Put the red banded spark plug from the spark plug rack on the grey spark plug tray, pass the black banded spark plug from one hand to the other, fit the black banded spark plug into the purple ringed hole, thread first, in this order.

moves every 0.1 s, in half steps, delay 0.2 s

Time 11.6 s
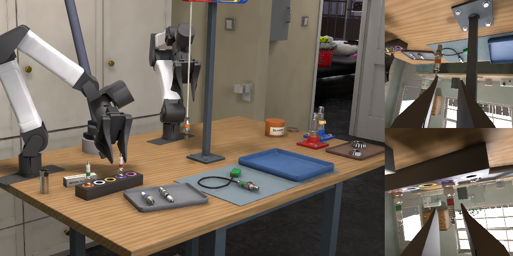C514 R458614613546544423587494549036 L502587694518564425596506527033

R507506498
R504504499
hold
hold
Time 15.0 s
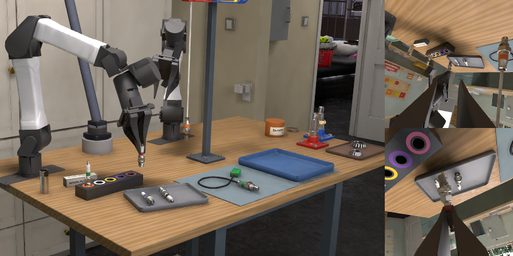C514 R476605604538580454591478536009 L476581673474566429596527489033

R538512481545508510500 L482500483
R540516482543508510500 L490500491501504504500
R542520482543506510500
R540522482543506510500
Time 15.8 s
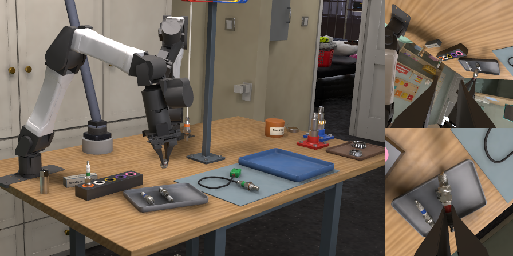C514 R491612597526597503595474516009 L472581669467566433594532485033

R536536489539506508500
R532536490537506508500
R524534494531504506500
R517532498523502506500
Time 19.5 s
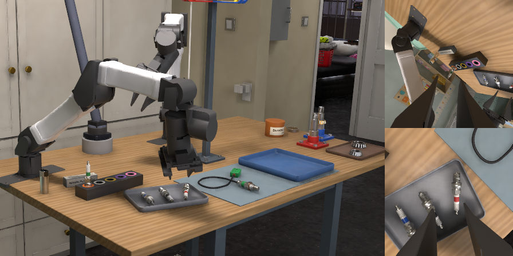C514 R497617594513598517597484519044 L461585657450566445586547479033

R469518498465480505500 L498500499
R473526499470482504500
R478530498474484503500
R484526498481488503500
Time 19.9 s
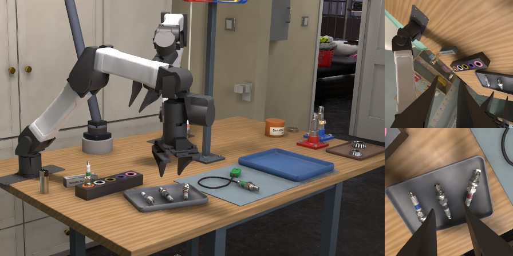C514 R491618593508600496594494534044 L461585656449567445585548479033

R488520499487492501500
R494512498494496500500
hold
R500500500498498499500
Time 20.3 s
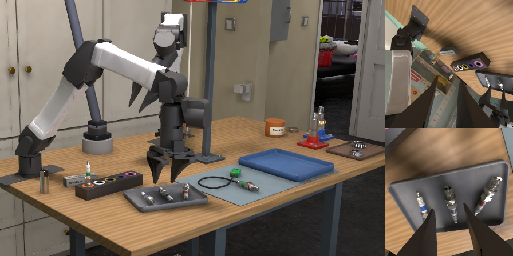C514 R488623593507599485591499541044 L461585656449567445585548479033

hold
hold
hold
R502502499499500498500
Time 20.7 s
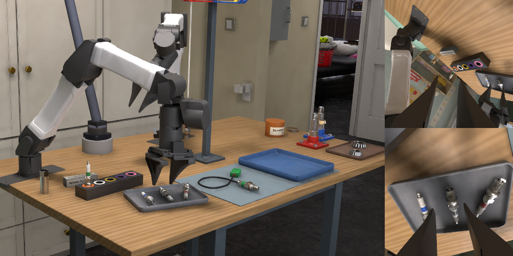C514 R488623593507599485591500542044 L461585656449567445585548479033

R504504499497500495500
R504510501496502493500
R504514501494502492500
R504522501496502493500
R506526502496502493500
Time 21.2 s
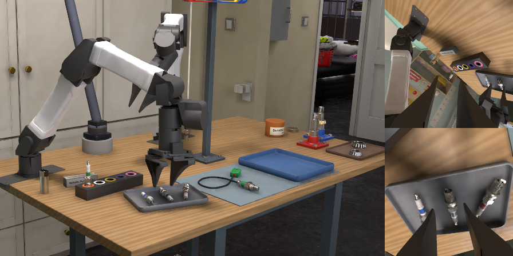C514 R489625593510598483591498541044 L461585656449567445585548479033

R504524501
R502520501
R500514500
R500510500
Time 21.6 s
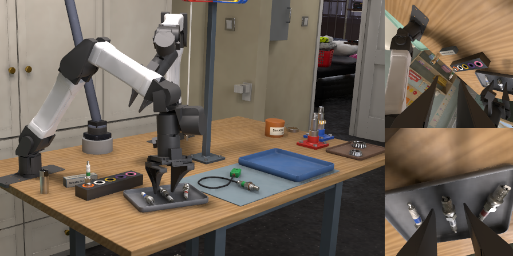C514 R489629594513597481591495540044 L461585656449567445585548479033

hold
hold
R501502498500500500460
R501502498500500500460
R500502500500500500465
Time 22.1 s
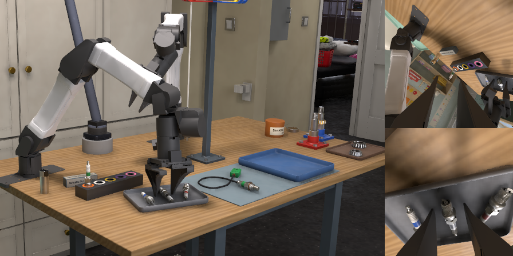C514 R489630594514597481591495540044 L461585656449567445585548479033

hold
R498500499
R499494498
R496482499498500499500
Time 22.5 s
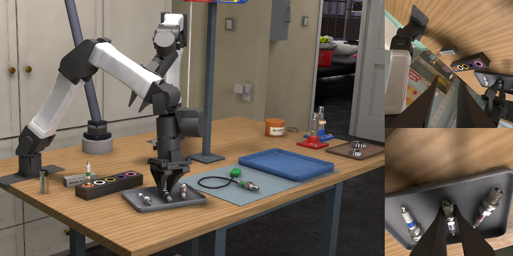C514 R489630594514597481591494540018 L461585656449567445585548479033

R494466500499498498500
R483456502496494493500
R469452508493488488500
R451454512491482481500
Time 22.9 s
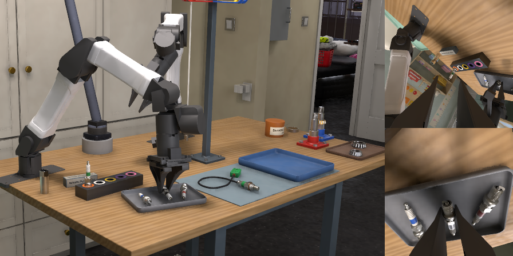C514 R489626594515597481591494541018 L461585656449567445585548479033

R439460519486478475500
R431464525483476473500
R426468530481474470500
R429470533479474471500
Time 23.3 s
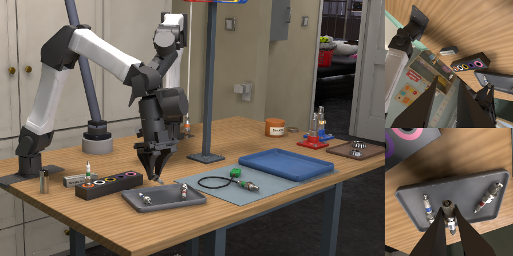C514 R479618597530593477584486552018 L461585656449567445585548479033

R430472537477474471500
R431472541474476472500
R433474550472476474500
R437478556469478475500
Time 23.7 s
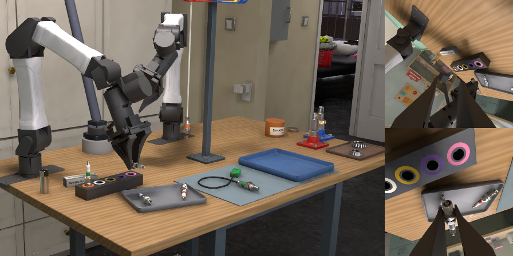C514 R465612603549582471572481567018 L461585656449567445585548479033

R440482561468478479500
R444488563468480481500
R447494566467480485500
R451500566468482487500
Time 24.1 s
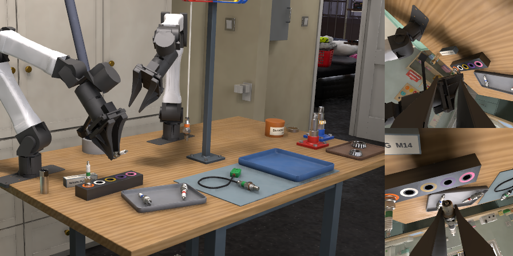C514 R452608614564568465559486580018 L461585656449567445585548479033

R459500561472484490500
R465498555475486491500 L495502497501502502500
R471496552477486494500 L490504489503502505500
R477496548477488494500 L482510476506504510500
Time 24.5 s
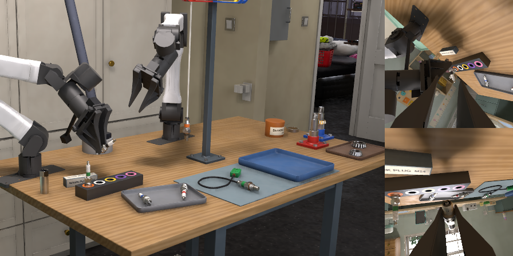C514 R444608625571557460551497586018 L461585656449567445585548479033

R485494541477490494500 L472514466508508515500
R490492537479492492500 L465518460510510517500
R493492533483492493500 L461522459512510518500
R496492530488492492500 L466522464511510513500
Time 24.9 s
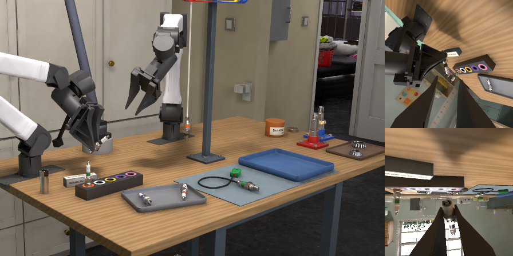C514 R438609635576550458543510590018 L457588651443565450581554478033

R500492523489494493500 L472518474510508511500
R502494515 L481512485
R505494512 L488506492503502505500
R504494507500498494500
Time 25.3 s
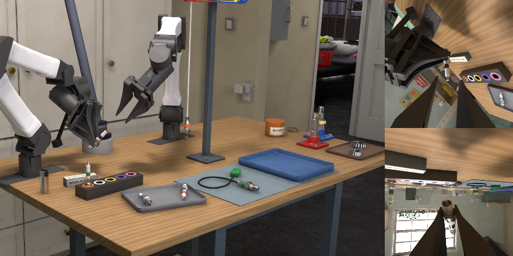C514 R436608639578545457540518590018 L451591645435563458575562477033

L497500497
R504492499
hold
hold
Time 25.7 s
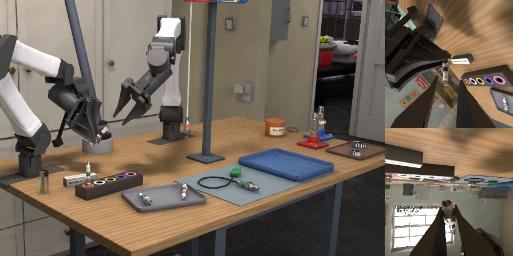C514 R437608641579544457540516590018 L450592645434563458574563477033

R508494502495498497500
R512492508493498494500
R520490520494496492500
R526486528492496490500
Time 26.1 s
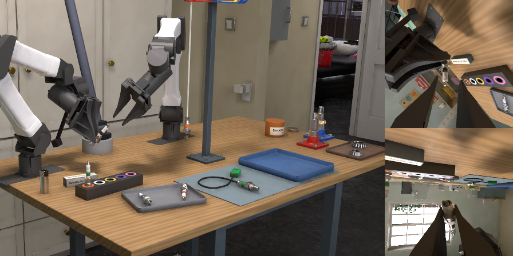C514 R437608641580543457540516590018 L450592645434563458574563477033

R530482533493496488500
R532480534493498488500
R531478531496498491500
R531478525
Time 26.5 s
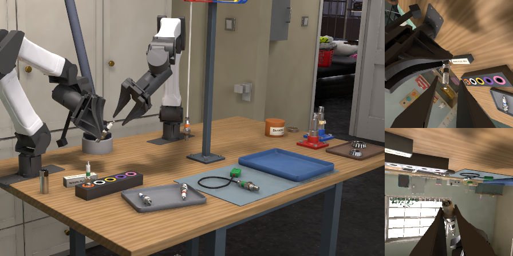C514 R441606645582537457540517590018 L450592645434563458574563477033

R524480519
R517484513
R511490507
hold
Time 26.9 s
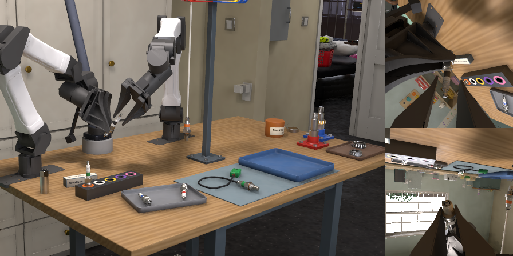C514 R446602649584533457539517590018 L450592645434563458574563477033

hold
hold
L498498499500500500467
hold
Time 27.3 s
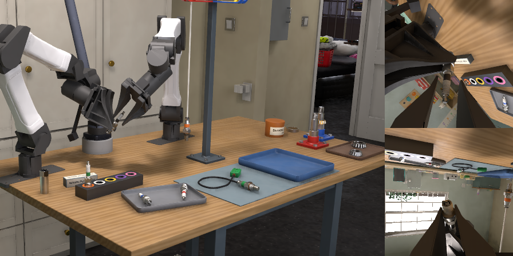C514 R447601650584533457540517590018 L450592645434563458574563477033

L500500500
L502502499500500500500
hold
hold
